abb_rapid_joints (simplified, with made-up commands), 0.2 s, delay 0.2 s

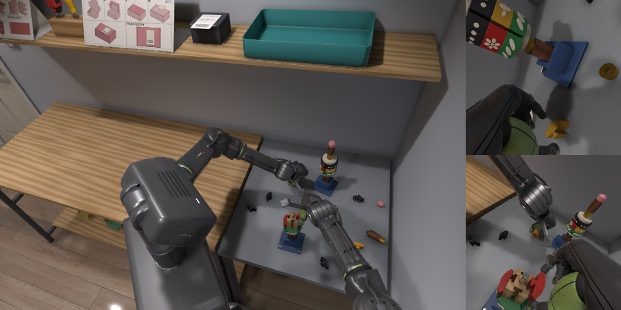R joints 87 11 -99 90 76 -42 37, 443 144 961, -17 14 -98, 60 80 1, 27, tips 15 17 125, 15 75 125, 6 44 72, -10 40 65, -21 39 58. L joints 71 48 -104 77 32 -52 65, 571 394 800, -5 33 -94, -99 -16 0, 25, tips 15 -19 125, 15 -74 125, 6 -43 75, -10 -40 66, -22 -39 60. Torso joints 463. Base. Camera 98 -343 1889, 19 67 -72, 92 -37 -11
T_ROB_R: MoveAbsJ [86.7,10.5,-99.2,90.5,75.7,-42.0,37.3], v10, fine, tool0;
T_ROB_R: g_MoveTo 27.4;
T_ROB_R: Set_thumb [15.0,16.9,124.7];
T_ROB_R: Set_index [15.0,75.1,125.4];
T_ROB_R: Set_middle [6.4,43.6,72.2];
T_ROB_R: Set_ring [-9.8,40.1,64.6];
T_ROB_R: Set_little [-21.4,39.1,58.3];
T_ROB_L: MoveAbsJ [70.6,48.4,-104.2,77.5,32.4,-52.1,64.5], v10, fine, tool0;
T_ROB_L: g_MoveTo 24.7;
T_ROB_L: Set_thumb [15.2,-19.0,124.6];
T_ROB_L: Set_index [15.2,-74.2,125.2];
T_ROB_L: Set_middle [6.2,-43.3,74.8];
T_ROB_L: Set_ring [-9.8,-39.8,66.4];
T_ROB_L: Set_little [-21.6,-39.4,59.9];
Set_torso [462.9];
Set_base [0.0,0.0,0.0];

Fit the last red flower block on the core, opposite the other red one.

T_ROB_R: MoveAbsJ [84.5,10.2,-100.2,89.4,73.7,-40.6,37.3], v100, fine, tool0;
T_ROB_R: g_MoveTo 25.2;
T_ROB_R: Set_thumb [15.0,18.7,124.6];
T_ROB_R: Set_index [15.0,73.4,125.3];
T_ROB_R: Set_middle [6.3,43.6,72.9];
T_ROB_R: Set_ring [-9.8,40.2,64.4];
T_ROB_R: Set_little [-20.9,39.1,58.9];
T_ROB_L: g_MoveTo 24.6;
T_ROB_L: Set_thumb [15.3,-18.9,124.6];
T_ROB_L: Set_index [15.2,-74.2,125.6];
T_ROB_L: Set_middle [6.4,-43.4,74.5];
T_ROB_L: Set_ring [-9.9,-39.9,65.7];
T_ROB_L: Set_little [-21.3,-39.4,59.6];
